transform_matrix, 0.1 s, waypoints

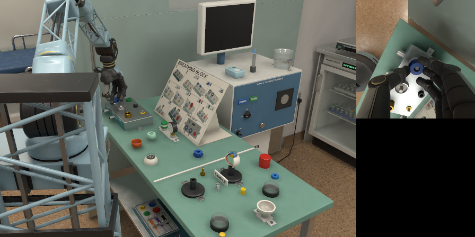R 886 -43 86, 11 -5 -99, 83 -55 12, 28, tips 0 -24 176, 30 14 176, 0 27 179, -30 13 176. Base. Camera -779 -287 790, 89 -4 -45, -5 -100 0
matrix: 0.551 0.828 0.108 0.886 0.835 -0.548 -0.055 -0.043 0.014 0.121 -0.993 0.086; gripper: 0.028; thumb: 0.000 -0.024 0.176; index: 0.030 0.014 0.176; middle: 0.000 0.027 0.179; ring: -0.030 0.013 0.176
base: 0.000 0.000 0.000

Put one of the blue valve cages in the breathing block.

matrix: 0.551 0.828 0.109 0.886 0.835 -0.548 -0.055 -0.043 0.015 0.121 -0.993 0.087; gripper: 0.015; thumb: 0.000 -0.023 0.176; middle: 0.000 0.026 0.179
